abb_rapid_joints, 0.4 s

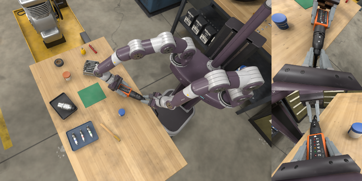R joints 33 63 24 48 -150 -96 -156, 428 -300 29, -30 78 -55, 93 36 1, 56. L joints -38 21 55 82 -58 -30 -147, 383 -180 27, 19 -68 -71, -94 -34 7, 24. Torso joints 729. Base. Camera 773 -1 1060, -35 -23 -91, -70 71 9
T_ROB_R: MoveAbsJ [33.5,63.2,23.5,48.2,-150.4,-95.5,-155.8], vmax, fine, tool0;
T_ROB_R: g_MoveTo 56.0;
T_ROB_L: MoveAbsJ [-37.8,21.1,55.3,81.5,-57.9,-29.7,-147.4], vmax, fine, tool0;
T_ROB_L: g_MoveTo 24.0;
Set_torso [728.8];
Set_base [0.0,0.0,0.0];

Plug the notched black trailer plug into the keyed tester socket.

T_ROB_R: MoveAbsJ [33.2,62.5,24.7,49.4,-149.4,-94.3,-156.2], vmax, fine, tool0;
T_ROB_R: g_MoveTo 46.1;
T_ROB_L: MoveAbsJ [-38.9,22.0,55.0,80.1,-56.6,-29.5,-147.2], vmax, fine, tool0;
T_ROB_L: g_MoveTo 0.0;
